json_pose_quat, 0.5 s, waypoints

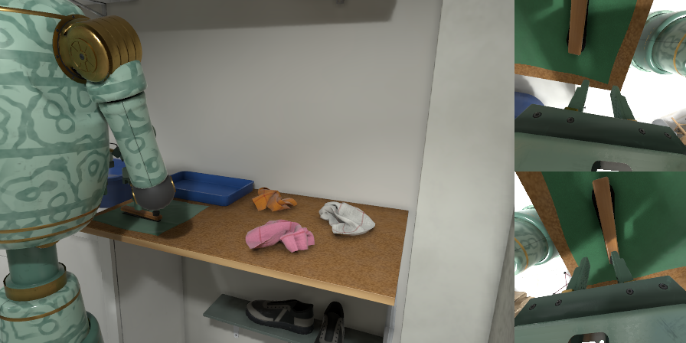R 331 -33 61, 1 1 -100, 100 0 1, 40. L 295 118 81, 0 0 -100, -100 0 0, 40. Base. Camera -486 -799 440, 87 42 -25, 43 -90 1
{"right": {"position": [0.331, -0.033, 0.061], "rotation": [0.000, -0.707, -0.707, -0.008], "gripper": 0.040}, "left": {"position": [0.295, 0.118, 0.081], "rotation": [0.001, -0.707, 0.708, -0.003], "gripper": 0.040}, "base": [0.000, 0.000, 0.000]}

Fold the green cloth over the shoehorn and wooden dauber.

{"right": {"position": [0.298, -0.075, 0.045], "rotation": [0.002, -0.707, -0.707, -0.004]}, "left": {"position": [0.295, 0.095, 0.045]}}
